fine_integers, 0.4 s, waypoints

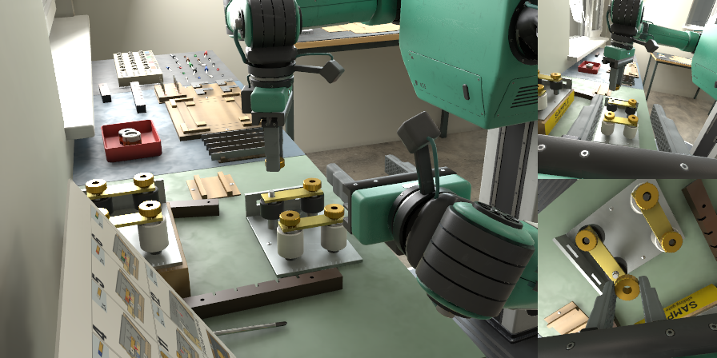R 566 162 140, 0 1 -100, 49 87 0, 28. L 569 437 231, -10 -99 -5, -100 10 1, 58. Base. Camera 879 964 504, -32 -85 -42, -93 37 -3
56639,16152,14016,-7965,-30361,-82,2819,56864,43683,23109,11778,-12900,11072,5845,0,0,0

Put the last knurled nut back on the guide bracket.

56484,14001,14511,5596,-30851,-166,23,56872,43674,23064,11770,-12879,11084,5845,14,9,4
